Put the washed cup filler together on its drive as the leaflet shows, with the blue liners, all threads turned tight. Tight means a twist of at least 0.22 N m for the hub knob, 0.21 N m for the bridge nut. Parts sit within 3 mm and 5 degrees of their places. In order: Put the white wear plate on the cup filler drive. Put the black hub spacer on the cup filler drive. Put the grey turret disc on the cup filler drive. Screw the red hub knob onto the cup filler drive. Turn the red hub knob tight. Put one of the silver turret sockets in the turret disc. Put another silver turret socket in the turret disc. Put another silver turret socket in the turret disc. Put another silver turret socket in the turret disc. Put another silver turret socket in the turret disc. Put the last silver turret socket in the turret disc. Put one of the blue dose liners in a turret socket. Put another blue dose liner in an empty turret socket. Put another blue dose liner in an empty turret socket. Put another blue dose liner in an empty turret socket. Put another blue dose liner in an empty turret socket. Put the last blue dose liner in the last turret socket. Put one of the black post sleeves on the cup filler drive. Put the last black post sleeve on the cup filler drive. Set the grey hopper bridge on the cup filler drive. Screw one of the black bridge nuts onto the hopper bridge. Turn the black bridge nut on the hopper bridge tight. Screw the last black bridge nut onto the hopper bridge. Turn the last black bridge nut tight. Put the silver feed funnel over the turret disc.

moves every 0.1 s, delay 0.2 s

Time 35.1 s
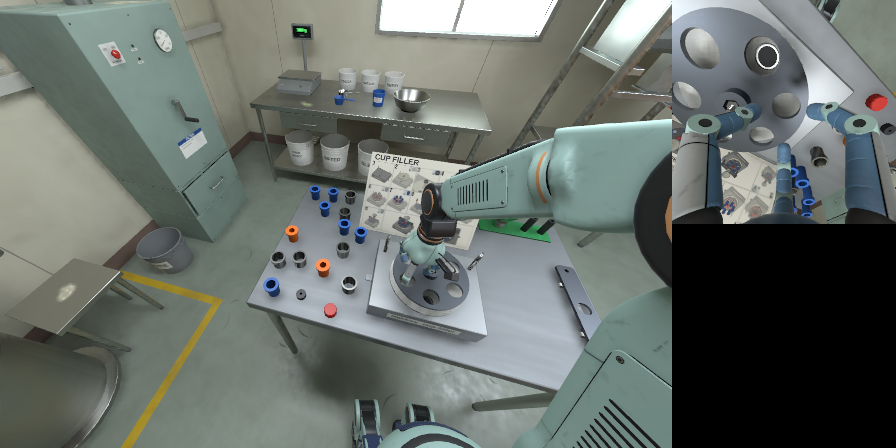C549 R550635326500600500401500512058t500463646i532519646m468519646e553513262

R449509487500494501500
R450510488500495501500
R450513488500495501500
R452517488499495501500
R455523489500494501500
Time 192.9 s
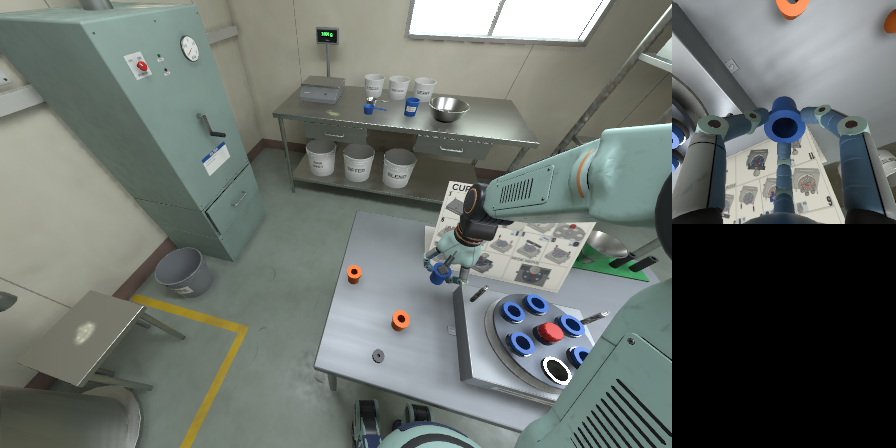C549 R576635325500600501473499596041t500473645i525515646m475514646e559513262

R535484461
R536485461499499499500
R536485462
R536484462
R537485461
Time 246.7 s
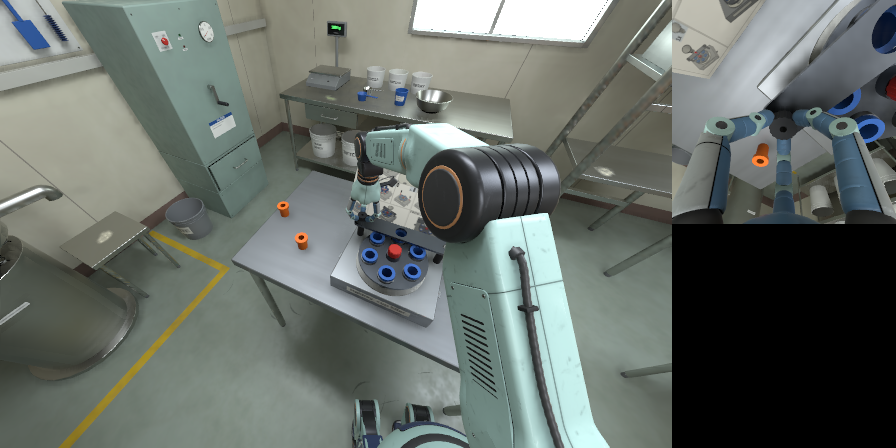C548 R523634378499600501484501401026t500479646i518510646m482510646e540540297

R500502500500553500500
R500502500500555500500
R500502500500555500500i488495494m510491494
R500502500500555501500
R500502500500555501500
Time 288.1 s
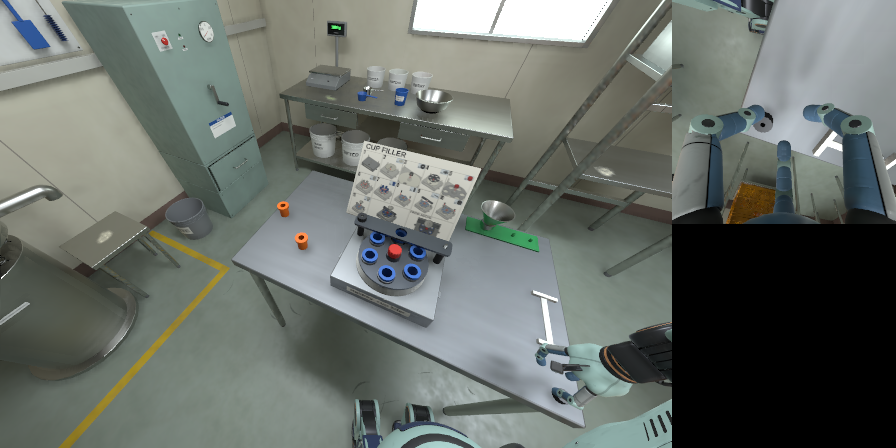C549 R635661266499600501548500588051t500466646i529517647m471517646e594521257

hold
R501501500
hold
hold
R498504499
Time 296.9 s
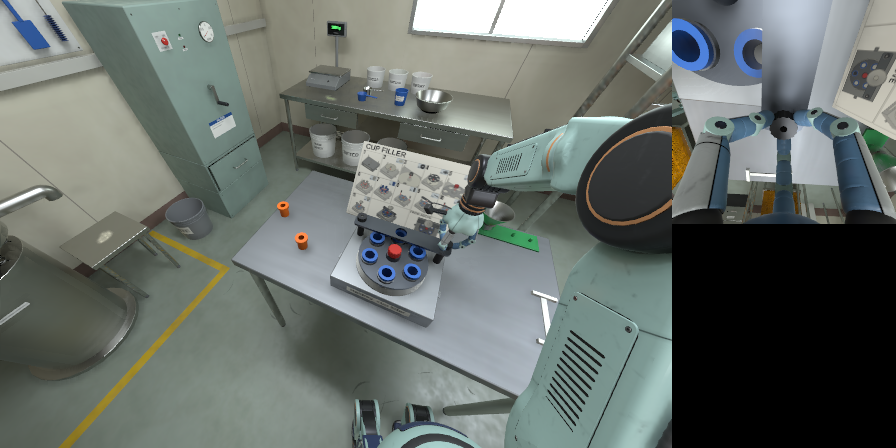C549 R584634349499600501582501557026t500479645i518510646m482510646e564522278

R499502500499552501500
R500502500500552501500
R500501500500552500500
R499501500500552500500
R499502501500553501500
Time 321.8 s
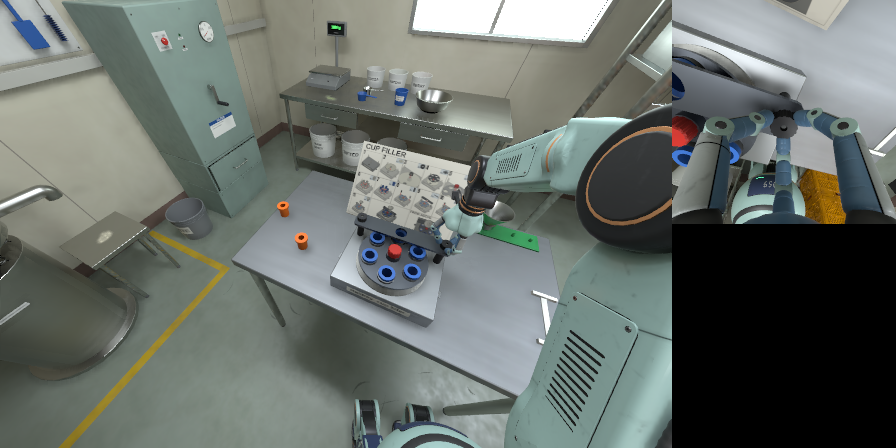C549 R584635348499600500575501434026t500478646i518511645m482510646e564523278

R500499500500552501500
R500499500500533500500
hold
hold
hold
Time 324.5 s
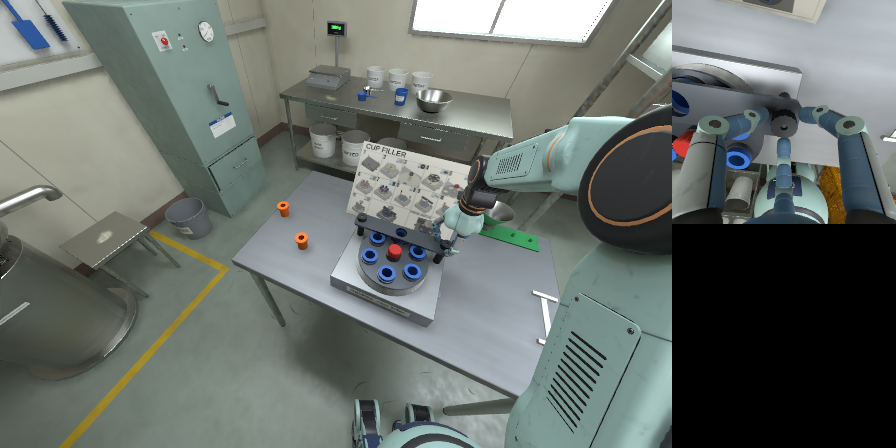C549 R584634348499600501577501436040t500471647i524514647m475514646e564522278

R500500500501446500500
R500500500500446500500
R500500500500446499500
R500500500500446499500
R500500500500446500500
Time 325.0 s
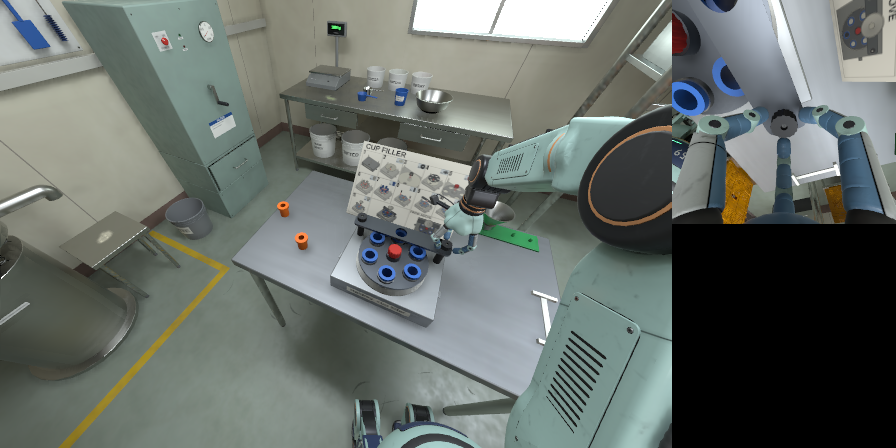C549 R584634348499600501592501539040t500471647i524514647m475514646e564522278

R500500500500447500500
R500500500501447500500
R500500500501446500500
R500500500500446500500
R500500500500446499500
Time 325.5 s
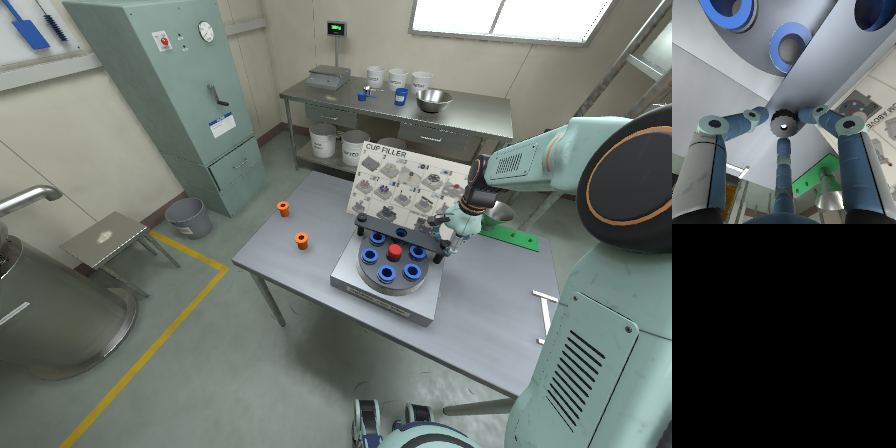C549 R584634348499600501526500597040t500471647i524514647m475514646e564522278

R500500500501446499500
R500500500501446500500
R500500500500446500500
R500500500500446499500
R500500500500447499500
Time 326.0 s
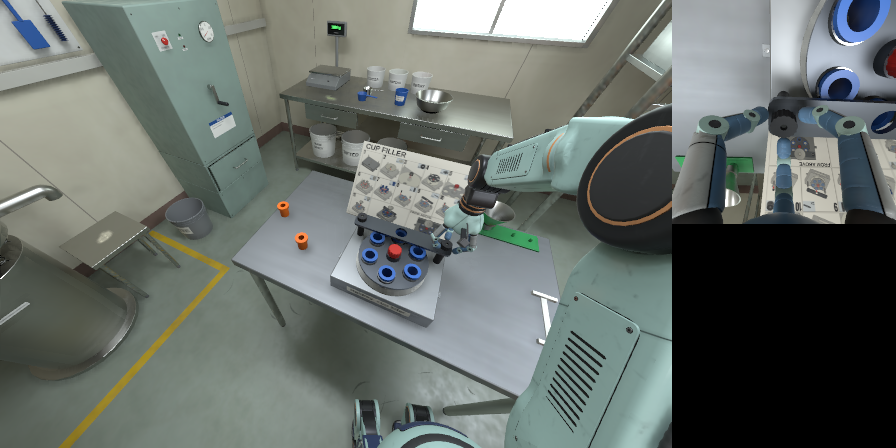C549 R584634348499600501424499565040t500471647i524514647m475514646e564522278

R500500500500446500500
R500500500501446500500
R500500500501450500500
R500500500500469500500
R500500500500489500500
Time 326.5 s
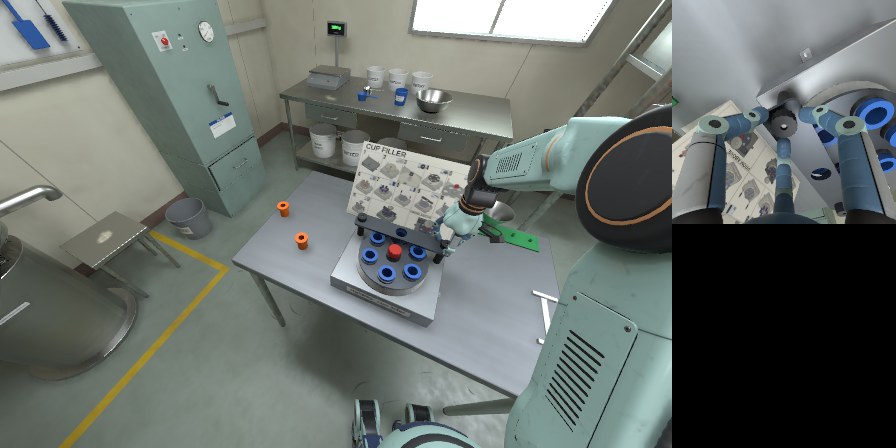C549 R584634348499600501404499471040t500471647i524514647m475514646e564522278

hold
hold
hold
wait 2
R500501500
hold
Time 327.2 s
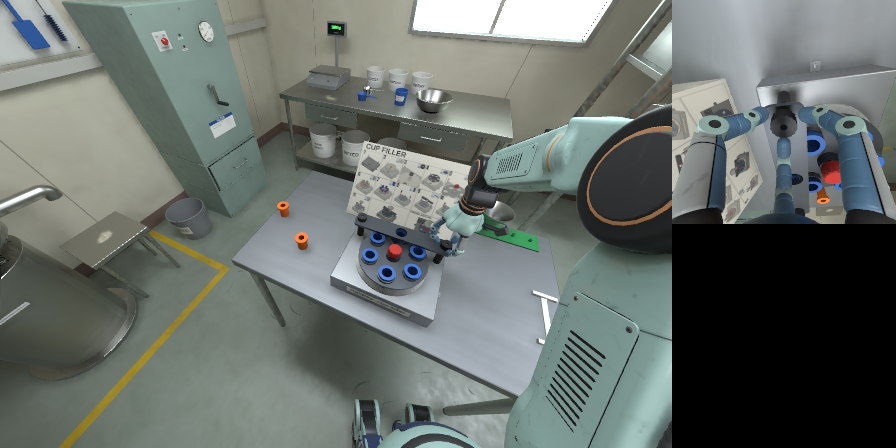C549 R584634348499600500411499454040t500471647i524514647m475514646e564522278

hold
hold
Rt500512500i490494500m510495500
hold
Rt500503499i496498499m504498499
Rt500513493i483490490m516491491
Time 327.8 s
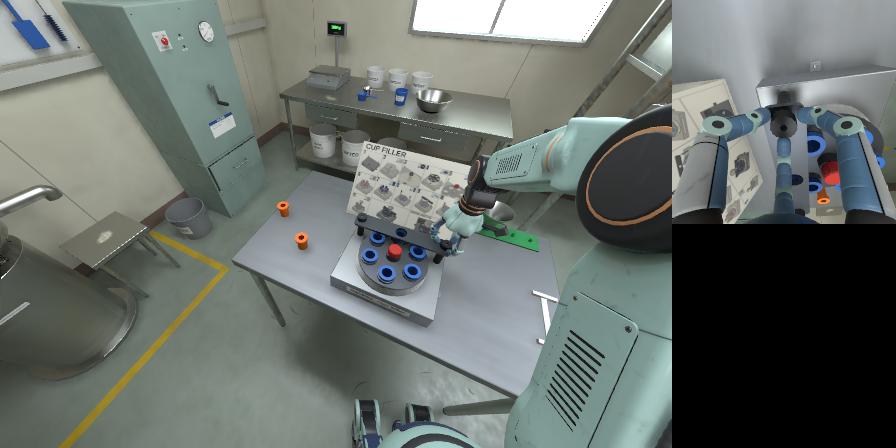C549 R584634348499600500411499454028t500478647i519511647m481511647e564522278

Rt500524486i470482478m529483479
Rm528484481
R500499500500512500500t500522488i472484481m526485483
R500499500500532500500
R500499500500547500500
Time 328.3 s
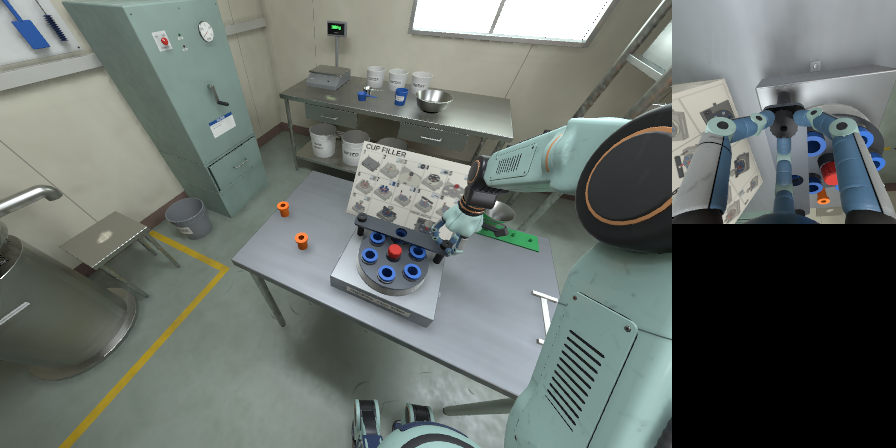C549 R584635348499600500410499456025t500480646i518510646m483510645e564523278

R500499500499551500500t500523487i471482479m527484481
R500499500499552500500t500526485i468480475m530482477
R500499500500553500500t500529482i465479471m533480473
R500499500500553500500t500530482i463478469m534479472
R500498499500552501500
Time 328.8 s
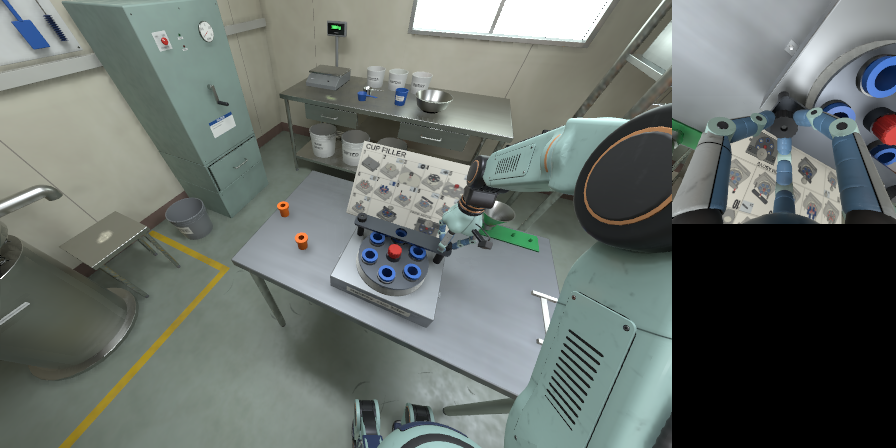C549 R584635348499600500409499541024t500480645i518510646m483510645e564523278

R500498500500552501500
R500498500500552501500
R500498500499553500500
R500498500499552500500
R499498500500552500500
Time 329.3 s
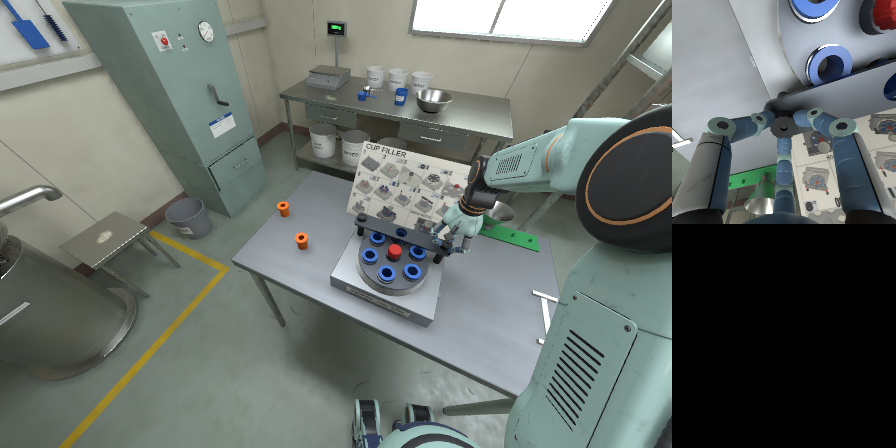C549 R584635348499600501482499598024t500480645i518511646m484510645e564523278

R499498500500552500500
R500498500500552501500
R500498500500552501500
R499498500500552500500
R499498500500553500500t500530481i464477469
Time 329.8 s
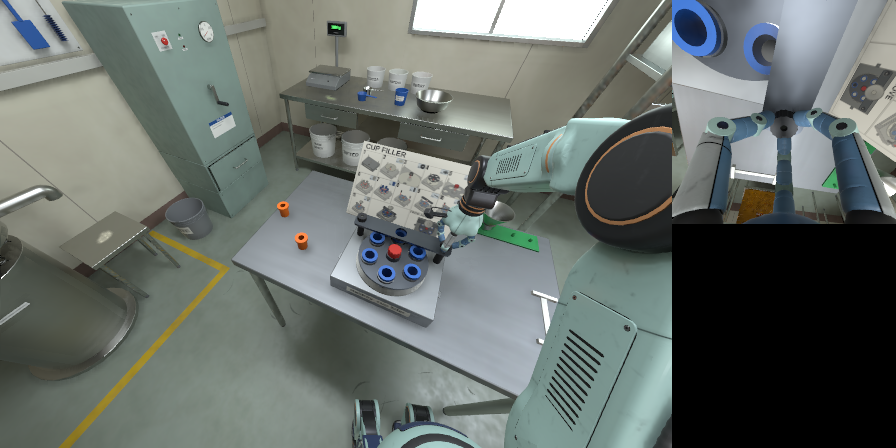C549 R584635348499600500572501570024t500480645i518510646m483510645e564523278

R500498500500552500500
R500498500500552501500
R500498500500552501500t500528483i466478472m531480476
R500498501500552500500i465478471m531479475
R500498501499549500500t500530481i463478468m532478473
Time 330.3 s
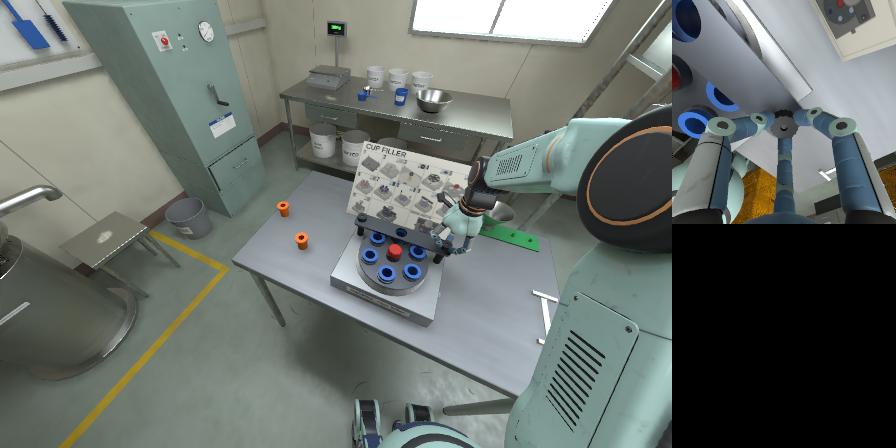C549 R584635348499600501598501480024t500480645i518509646m484511645e564522278

R500498501500541500500
R501498502500534500500i461481469m529476474
R501498502500528500500
R501498501500523500500i459484468m526472474
R500498500500520500500t501529482i460487470m526470473
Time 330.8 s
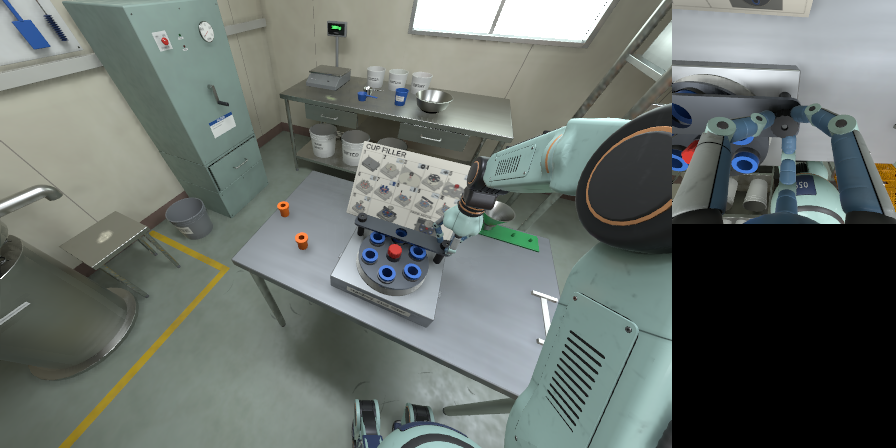C549 R584635348499600501556501417024t500480645i520505645m488515645e564522278

R500498500500516500500t501529482i460489470m525467473
R500498500500512500500t501529482i459491470m523465473
R500498500500508500500
Rt501529482i459493471m522463472
Rt501530482i458494471m522462472
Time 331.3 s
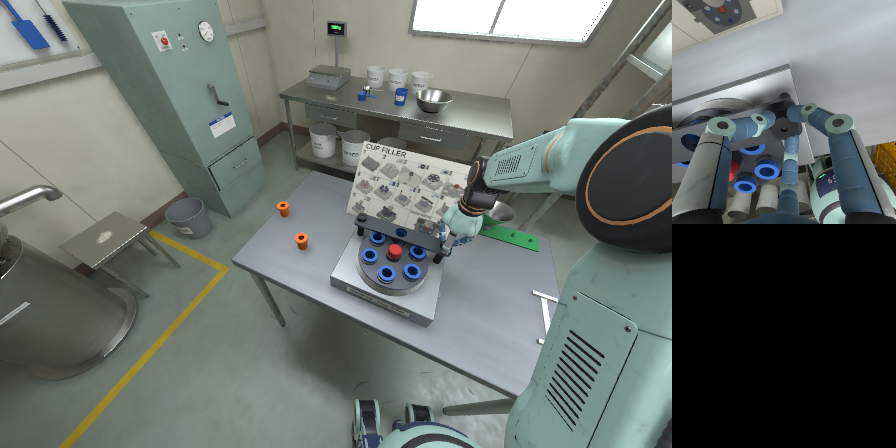C549 R584635348499600501529501404023t500481645i520501645m490517644e564523278

Rt501530482i458495471m521461472
Rt501529482i458496471m521460471
Rt502529481i458497471m521459470
Rt501523487i465495478m523467474
R499497499t500508497i488497495m508487495
Rt500499500i501500500m499500500
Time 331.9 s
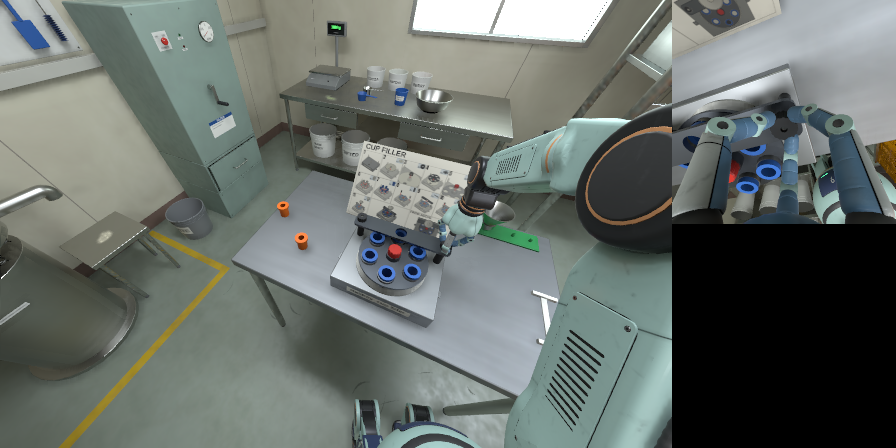C549 R584635348499600501528501404023t500480645i519502645m489517644e564523278

R500496500t500497500i502502500m497501500
R500496500t500496500i503503500m495502500
R500495500t500482500i515513500m481506500
R500492499t500471501i524522501m467509501
R499486496t500475501m472508501
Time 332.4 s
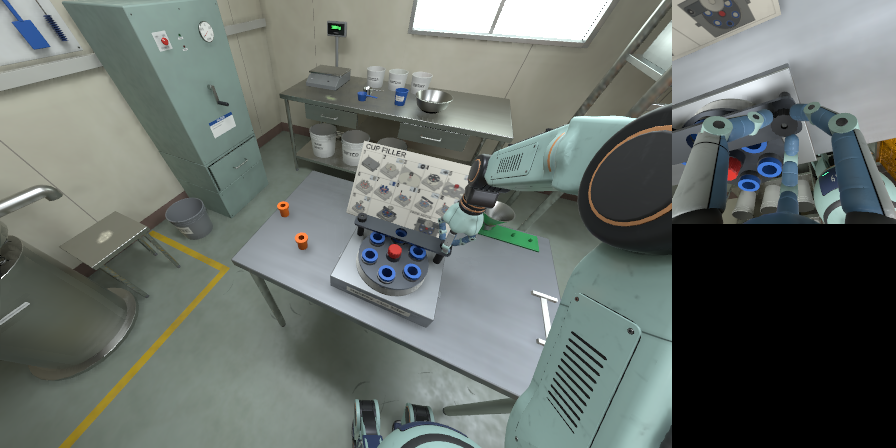C549 R584633348499600501527501404032t500476646i523504646m485520645e564522278

R496482491i512512500m483504500
R490484479i505505500m494501500
R485490467
R483495461
R483498463i500501500
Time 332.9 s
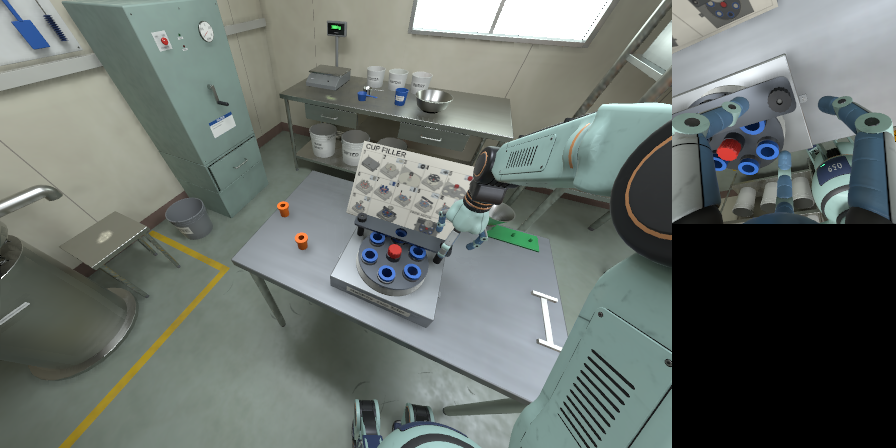C549 R580626340499600501527501404089t500448647i546525647m455527646e561516267

R486500470
R490500479
R495500489
R498500496
hold
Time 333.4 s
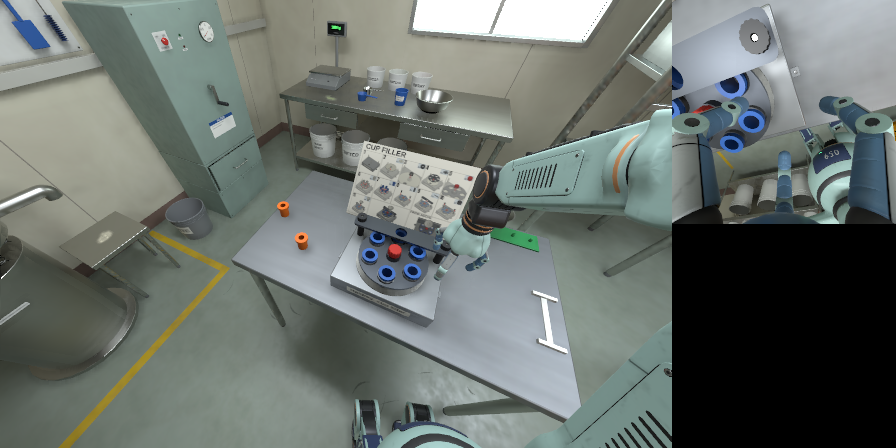C549 R574625326499600501527502404089t500447647i546526647m455527646e558511257

hold
B501499500
B508495500
B519487500
B530479499
B538474499
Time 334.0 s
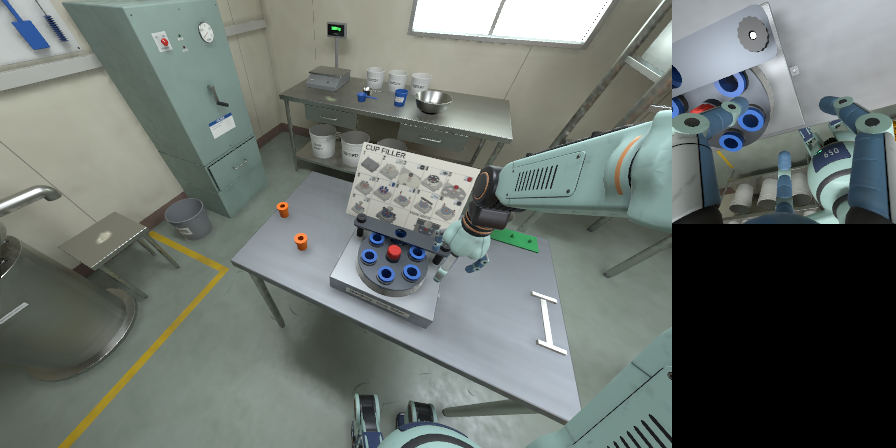C548 R574625326499600501527501404089t500447647i546526647m455527646e557510256

B540473500
B536476500
B525483499
B513491499
hold
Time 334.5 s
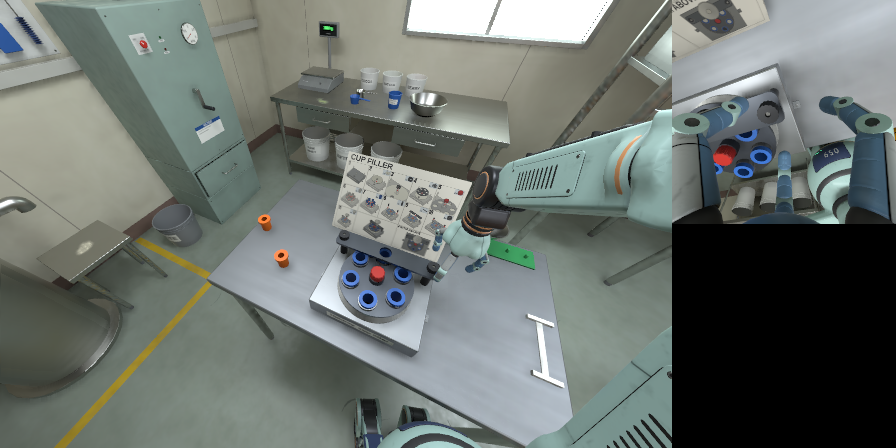C549 R573625325499600501527501404089t500447647i546526647m455527646e556510254

hold
hold
hold
hold
hold
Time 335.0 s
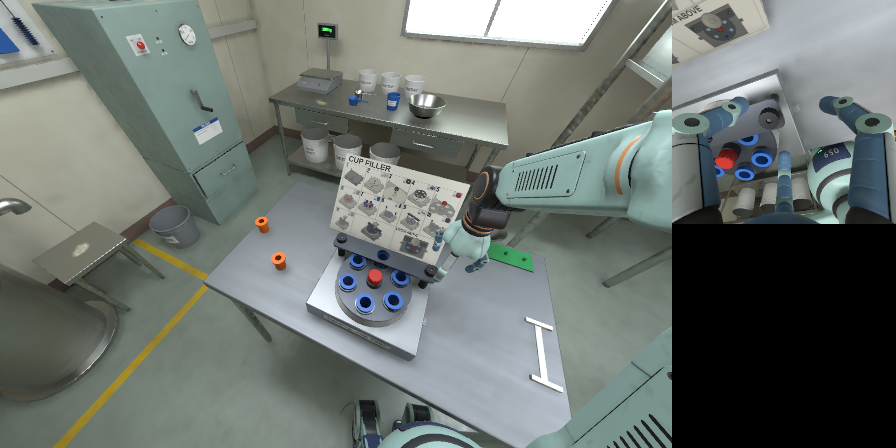C549 R573625326499600501527501404089t500447647i546526647m455527646e557510256

hold
R507496503t500491500i507504500m492504500
R515494508500499500500t500479500i517510500m482509500
R526499514500498500500t500478500i518511500m481510500
R535507519500497500500
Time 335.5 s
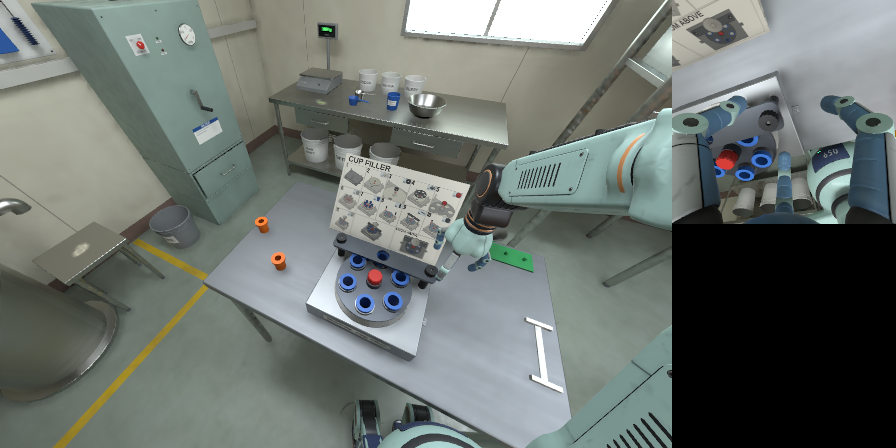C549 R576624327499600501527501404099t500442647i549528647m451529647e558511256

R540512523500497500500
R541513526500497499500m499501500
R540512528500497499500t500501500
R538511531500497499500
R537510533500497499500
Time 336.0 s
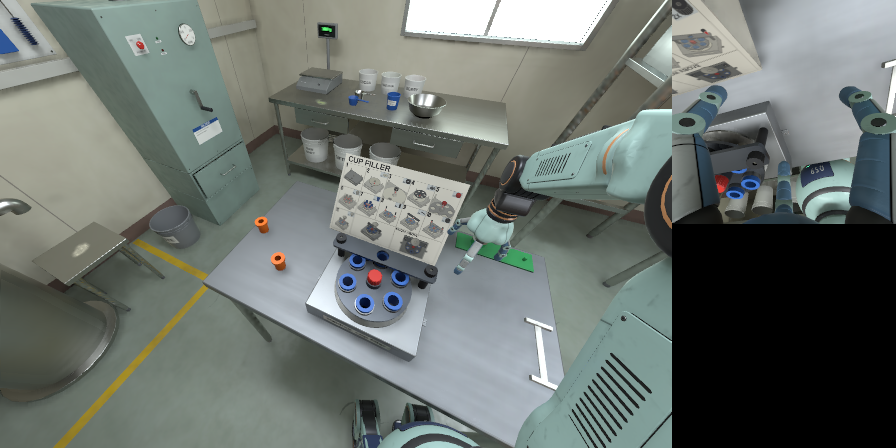C549 R595628338499600500532501405135t500423647i565538647m435538647e565517268

R537509535501497499500
R535508536501497499500
R535508536501496499500
R535509536501496499500
R534510535501497499500
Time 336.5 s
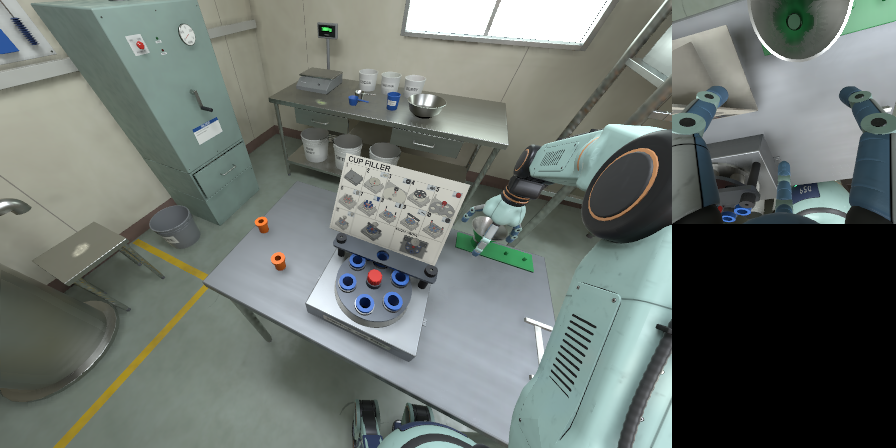C549 R617634358499600500539500408135t500424647i565538647m435538647e580535288

R533511533500498499500
R530512530500498500500
R523511523501498500500
R516508514
R508504507501499499500
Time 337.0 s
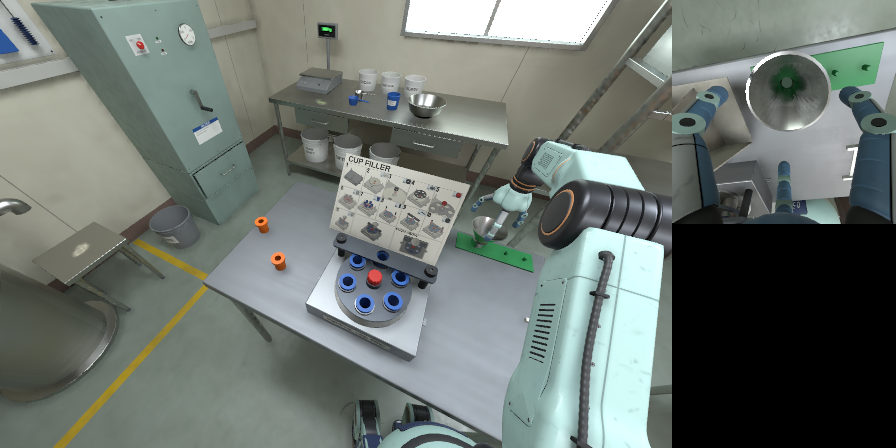C549 R633639373499600499543500410135t500424647i565538647m435538647e590555299

hold
hold
R500499500
R500501500
R500507499
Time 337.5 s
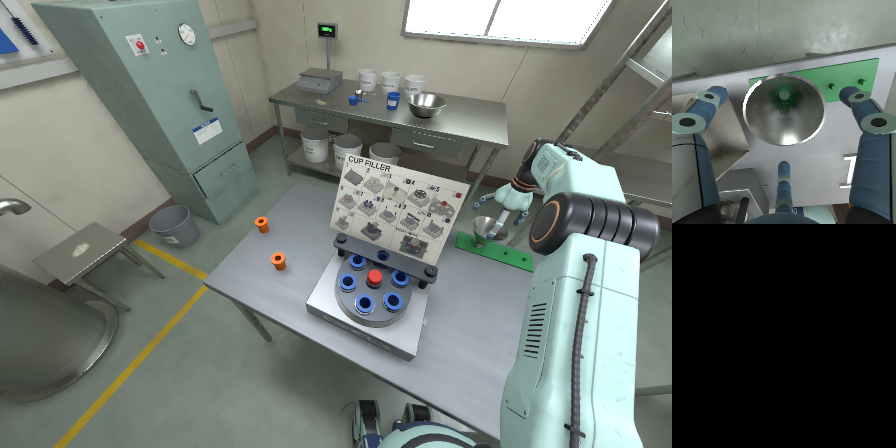C549 R636641376500600500544500410135t500424647i565538647m435538647e593563301

R499514499
R499519499
R500522499
R500519499
R500514500
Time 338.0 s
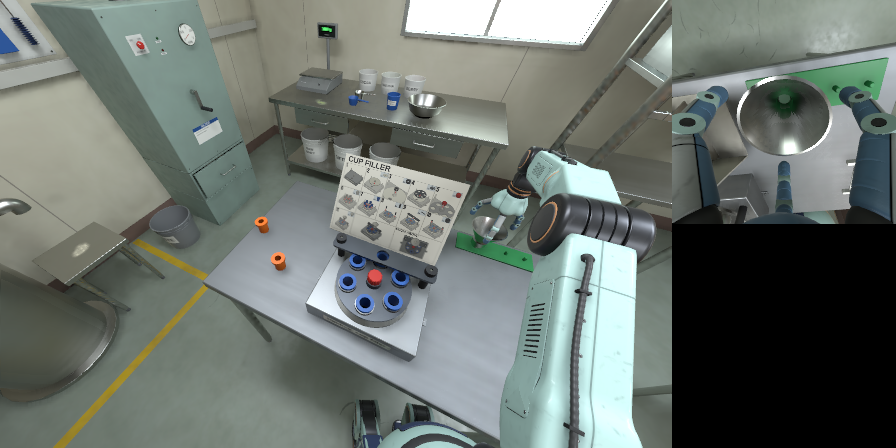C549 R636647376500600500544500410135t500424647i565538647m435538647e593564302

R500507500
hold
hold
hold
hold
hold
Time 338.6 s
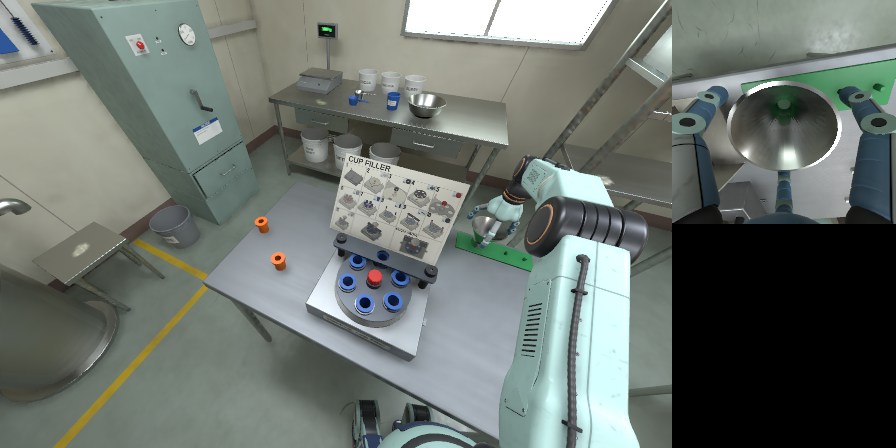C549 R636652375500600500544500410135t500424647i565538647m435538647e593566303

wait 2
Rt500512500i491494500m510494500
hold
Rt500510500i491495500m510494500
Rt500505500i491495500m510494500
Rt500504500i491495500m510494500
Rt500505500i491495500m510494500
Rt500506500i491495500m509495500
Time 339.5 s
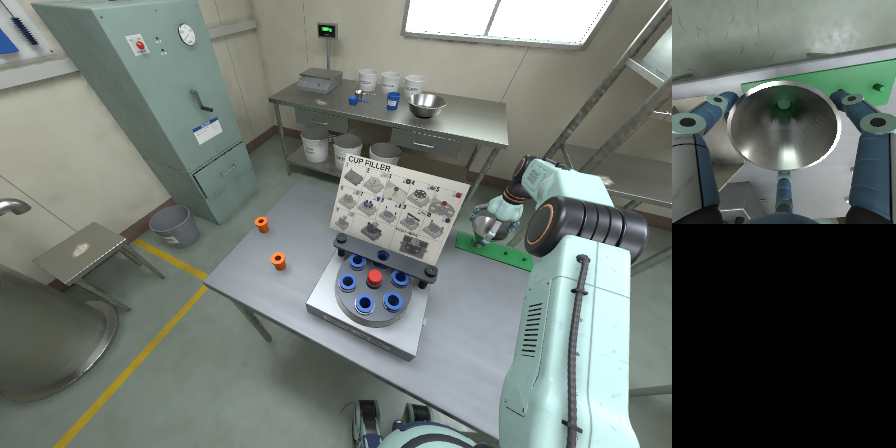C549 R636652375500600500544500410105t500438647i552530647m449530647e593566303

Ri497498500m499501500
R500500500t500501500i496497500m506496500
Rt500507500i489493499m513492499
Rt500512500i483490498m520488497
Rt500513500m518489498
R500496500
R500490499m517489498
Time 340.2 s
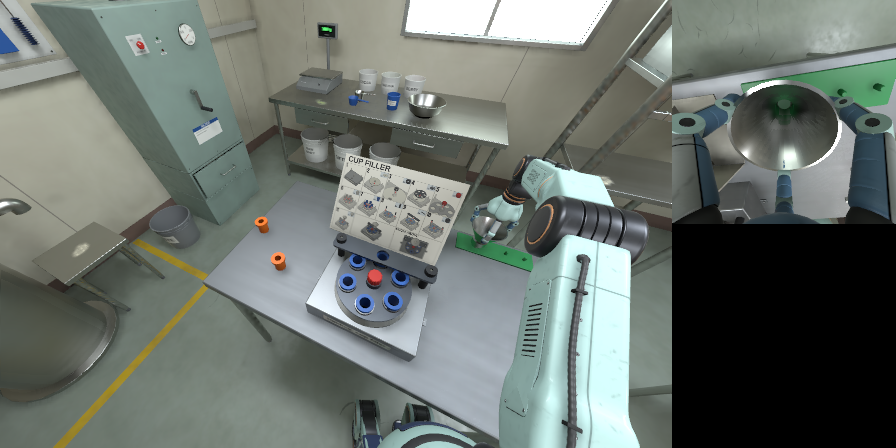C549 R636652375500600500544500410093t500441647i546526647m455526646e593566303

R499482496
R497474489
R493470478
R489471464
R485474455
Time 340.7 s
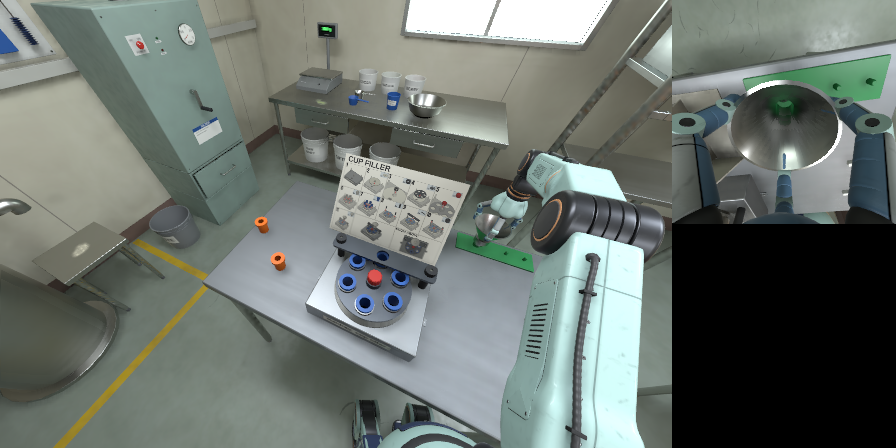C549 R635646373500600500544500410093t500441647i545526647m455526646e592560300

R482476452
R476477456
R468477462t500511500i485490498m516488498
R460478471
R454480481
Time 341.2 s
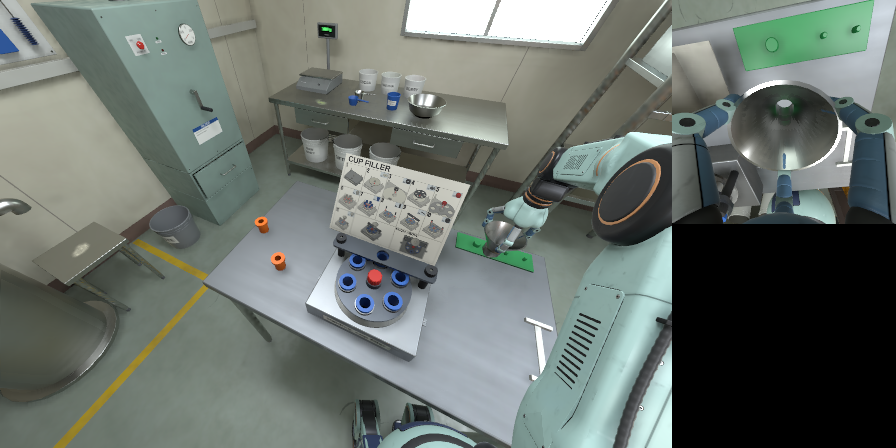C549 R626633352501600501544501410093t500441647i545526647m455526646e583533284

R450482490
R447483496
R446484499
R446484500
R448485501
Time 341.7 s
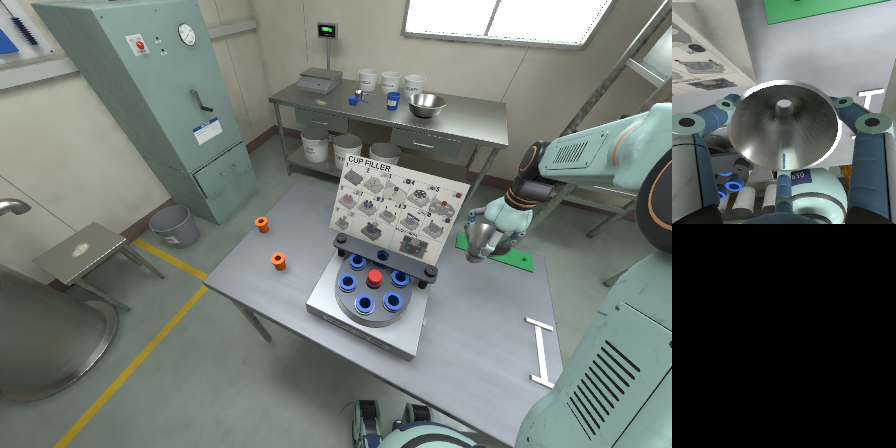C549 R601623342501600501544500410093t500441646i545526646m455526646e568519271

R448485502
R448485501
R447485501
R447486500
R446488500m516487498
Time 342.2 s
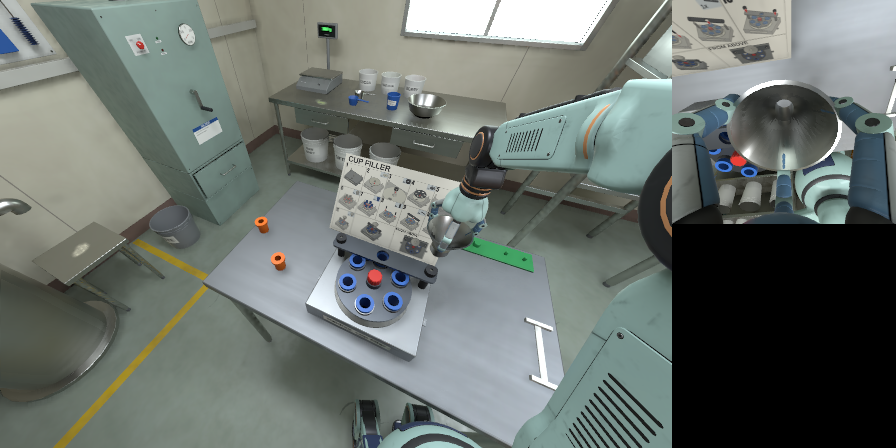C549 R570614343501600500544500410093t500441646i545526646m455526646e556513264

R448494498
R450501497
R458506496
R471509496
R484508497
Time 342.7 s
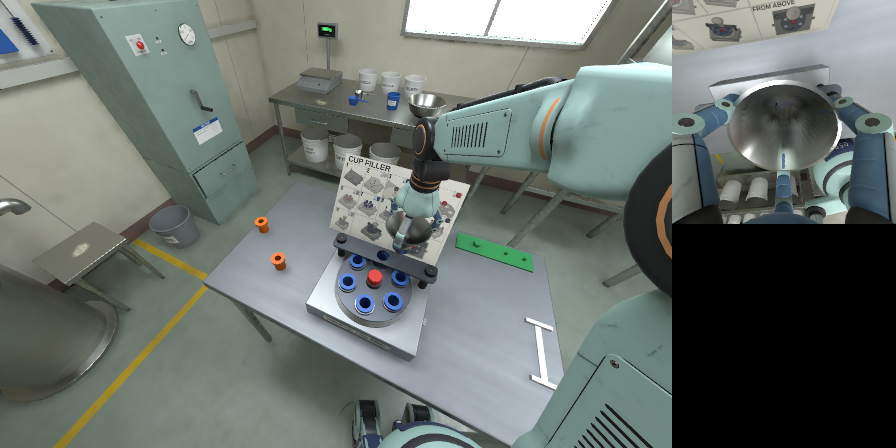C549 R544611342501600500544500410093t500441646i545526646m455525646e551513262

R494504498
hold
Ri486490499
hold
R500500501
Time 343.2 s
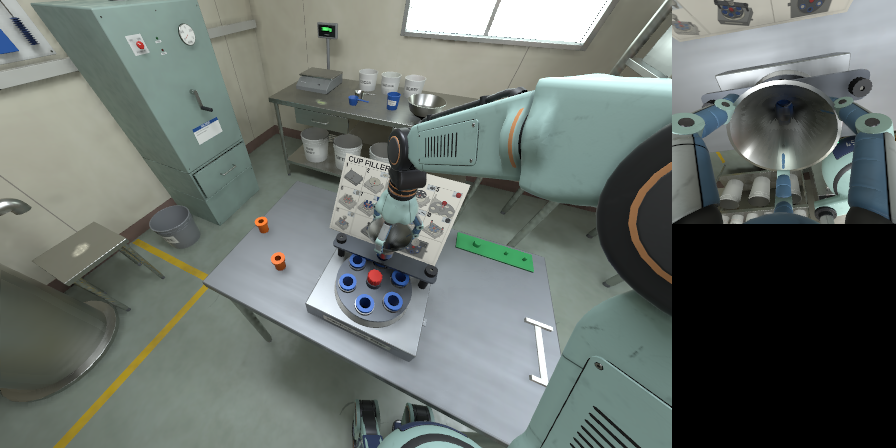C549 R536615341500600500544500410093t500441646i545526646m455525646e549513263

R500502501501501500500
R500504501
R500504500
R500505500
R500506500
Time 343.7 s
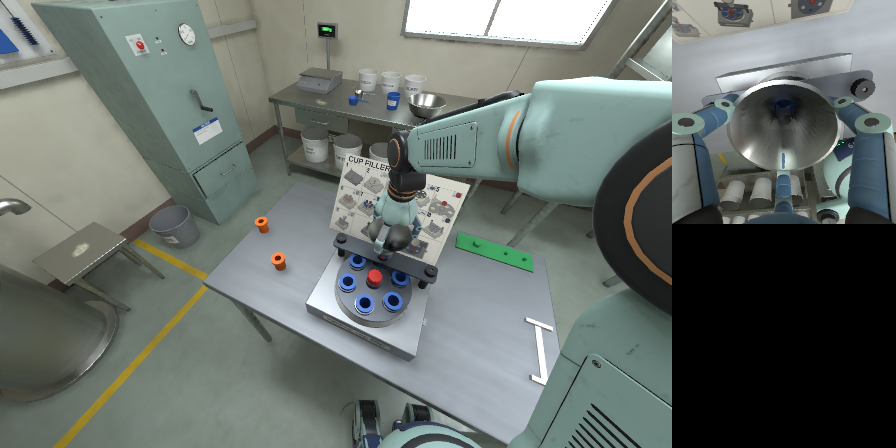C549 R536616341500600501543501410093t500440646i545525647m455525646e549513263

R500507500
R500506500
R500504500i487489499m515487498
hold
hold
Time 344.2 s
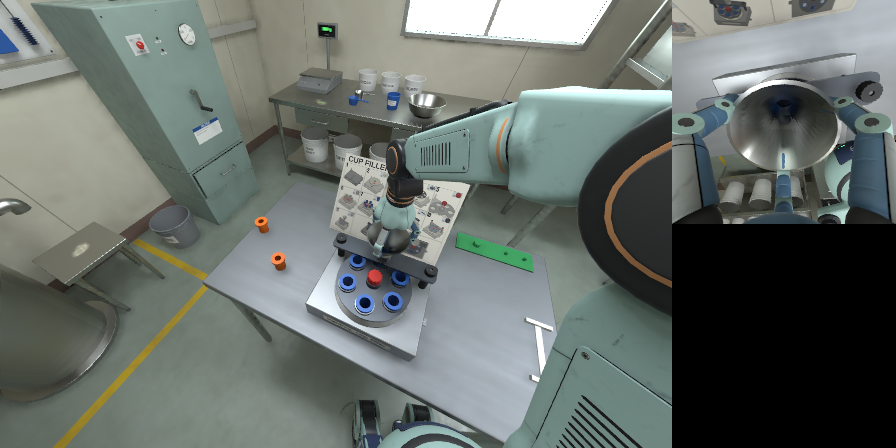C549 R536620341500600501543501410093t500440646i545525647m455525646e549514265

hold
R500500500t500506501i493495500m508494500
Rt500501500i499500500m500500501
Rt500498500i502501500m498501500
Rt500497500i503502500m497502500
Rt500491500i511506500m490506500
Rt500483500i522513499m479513499
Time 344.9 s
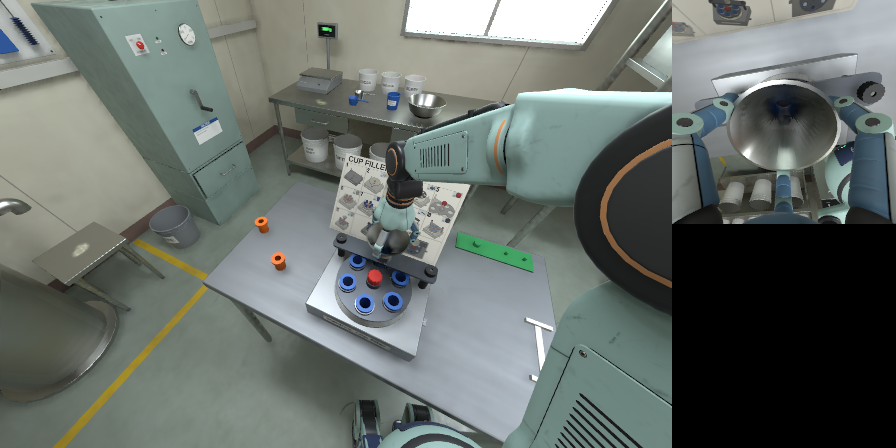C549 R536621341500600501543501410098t500438646i547526647m452526647e549514266

Rt500487500i518511499m483511499
Rt500494500i509506499m491506499
Rt500501500i500501500m499501500
Rt500503500
Rt500502500m501500500
hold
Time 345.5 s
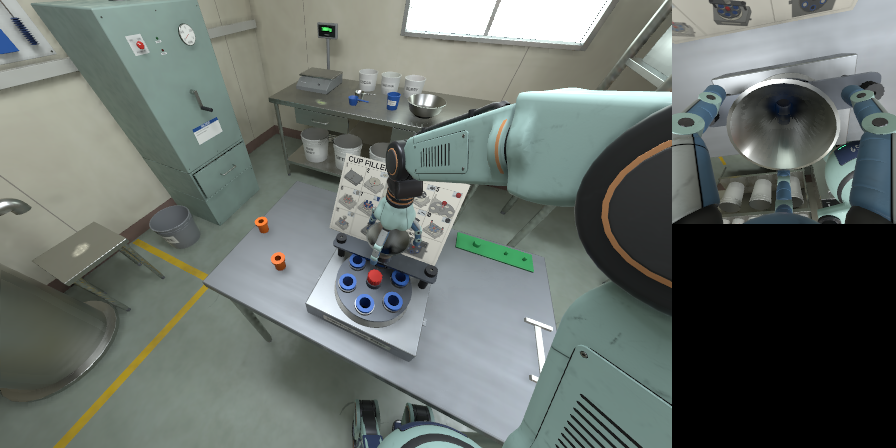C549 R536620341500600501543501410136t500424647i566538647m434538647e549514265

R500497500
R500491500
R500483500
R500475500
R499467496
R496459491
